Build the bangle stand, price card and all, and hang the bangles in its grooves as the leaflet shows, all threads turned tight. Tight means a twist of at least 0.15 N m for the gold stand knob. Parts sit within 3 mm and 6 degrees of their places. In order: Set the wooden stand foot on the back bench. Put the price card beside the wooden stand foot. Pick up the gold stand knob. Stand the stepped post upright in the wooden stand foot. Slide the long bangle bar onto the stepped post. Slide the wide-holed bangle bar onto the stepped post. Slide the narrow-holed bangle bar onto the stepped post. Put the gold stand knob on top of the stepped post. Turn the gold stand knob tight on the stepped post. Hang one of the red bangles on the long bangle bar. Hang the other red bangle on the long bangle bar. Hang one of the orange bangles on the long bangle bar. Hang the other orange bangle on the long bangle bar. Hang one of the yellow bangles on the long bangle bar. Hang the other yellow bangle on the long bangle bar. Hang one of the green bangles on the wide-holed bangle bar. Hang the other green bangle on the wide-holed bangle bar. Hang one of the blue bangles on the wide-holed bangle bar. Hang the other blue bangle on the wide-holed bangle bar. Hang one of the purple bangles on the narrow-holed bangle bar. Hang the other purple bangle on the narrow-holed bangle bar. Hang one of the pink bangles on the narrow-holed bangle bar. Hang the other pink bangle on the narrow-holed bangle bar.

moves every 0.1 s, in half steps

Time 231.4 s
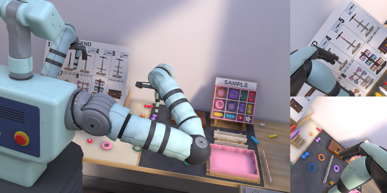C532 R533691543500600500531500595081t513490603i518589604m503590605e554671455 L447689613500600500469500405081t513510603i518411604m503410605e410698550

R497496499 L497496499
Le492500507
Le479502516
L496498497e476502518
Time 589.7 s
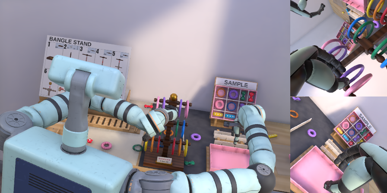C532 R610716530500600500515500599038t512514604i518565606m503565605e597677434 L538694539480525595402493481011t513472604i518449606m503449605e460679529

hold
hold
Lt500498500i500504500m500503500
Lt500495500i500506500m500505500
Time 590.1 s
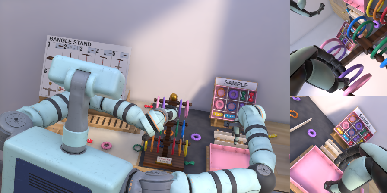C532 R610716530500600500515500599038t512514604i518565606m503565605e597677434 L538694540480525595402494481011t513472604i518449606m503449605e460679529

Li500506500m500505500
Lt500498500i500507499m500506499
Lt500497499i499503499m500501499
Lt501492497i499505497m500502498
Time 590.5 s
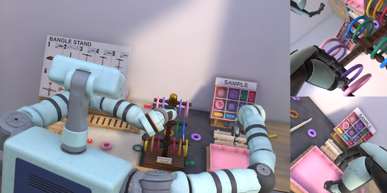C532 R610716530500600500515500599038t512514604i518565606m503565605e597677434 L537694540480525595402494481005t513471605i518454606m503454606e460679529

Lt501491497i499503498m500501499
L498496499t501491497i500505498m500503499
L498494499
L498490499
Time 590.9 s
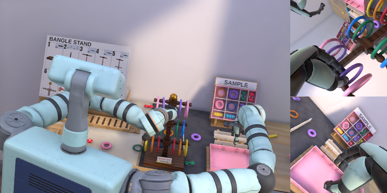C532 R610716530500600500515500599038t512514604i518565606m503565605e597677434 L538694540480525595402494481003t513469604i518454605m503453605e460679529

L495486497
L495488495500506500500
L494494493500512500500
L495496495500510500500t500493498
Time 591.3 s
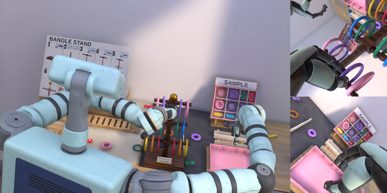C532 R610716530500600500515500599038t512514604i518565606m503565605e597677434 L537692539484525596401493485003t513469604i518454605m503453606e458678530

hold
hold
L497498497499504506500
L495500495500508510500
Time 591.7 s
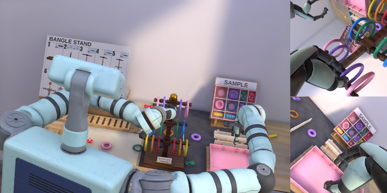C532 R610716530500600500515500599038t512514604i518565606m503565605e597677434 L537692539487525596401491488004t513470604i518454605m503453605e457677531

L493502498501506506500
L496502499500502502500t500495499i499504499m501502499
L498500499t500498500i500501500m500501500
L498498499t500501500i500499500m500499500
